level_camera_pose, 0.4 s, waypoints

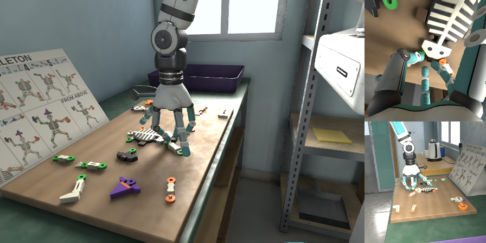R -34 279 553, -2 100 -1, 82 2 57, 25, tips 0 -18 144, 113 -37 129, 13 17 147, -13 18 147, -111 -36 131. Base. Camera 325, -1 39 92, 100 4 0
R491570388498600499582502557025t500500500i500500500m500500500r500500500l500500500 B500500500

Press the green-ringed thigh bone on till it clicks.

R493566389500600500583500556031t500491505i501499499r501499500l497499497
